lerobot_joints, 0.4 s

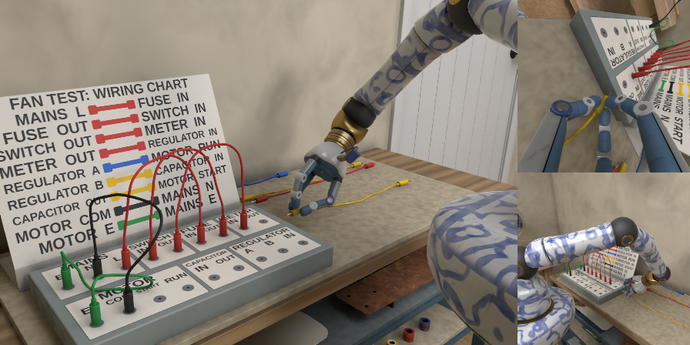R joints 35 72 26 76 22 64 -72, 551 18 63, -10 78 -62, 82 42 39, 10, tips 0 -13 146, 10 5 144, -12 9 146. Torso joints 590. Base. Camera -110 663 461, 73 -60 -34, -63 -77 0
{"j1.pos": 34.7, "j2.pos": 71.9, "j3.pos": 25.8, "j4.pos": 75.6, "j5.pos": 22.2, "j6.pos": 63.5, "j7.pos": -72.5, "grip.pos": 7, "thumb_x.pos": 0.0, "thumb_y.pos": -13.2, "thumb_z.pos": 145.8, "index_x.pos": 9.6, "index_y.pos": 5.5, "index_z.pos": 144.1, "middle_x.pos": -11.7, "middle_y.pos": 8.5, "middle_z.pos": 146.0, "t1.pos": 590.3, "forward.pos": 0.0, "left.pos": 0.0, "turn_left.pos": 0.0}

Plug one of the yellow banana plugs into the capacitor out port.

{"j1.pos": 38.0, "j2.pos": 68.3, "j3.pos": 28.6, "j4.pos": 87.9, "j5.pos": 30.1, "j6.pos": 53.8, "j7.pos": -73.9, "grip.pos": 0, "thumb_x.pos": 0.0, "thumb_y.pos": -11.2, "thumb_z.pos": 144.8, "index_x.pos": 10.5, "index_y.pos": 5.7, "index_z.pos": 144.1, "middle_x.pos": -9.5, "middle_y.pos": 4.6, "middle_z.pos": 145.0, "t1.pos": 591.0, "forward.pos": 0.0, "left.pos": 0.0, "turn_left.pos": 0.0}
